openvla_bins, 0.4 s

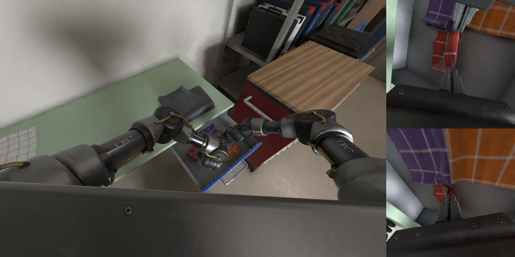R 120 108 854, -51 40 76, 61 79 -2, 3. L 50 166 795, -14 13 98, 61 79 -2, 3. Base. Head 3 58. Camera 1514, 0 -53 -85

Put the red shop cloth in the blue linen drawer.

131 149 130 128 131 132 11 126 150 139 129 131 134 0 128 128 128 128 128
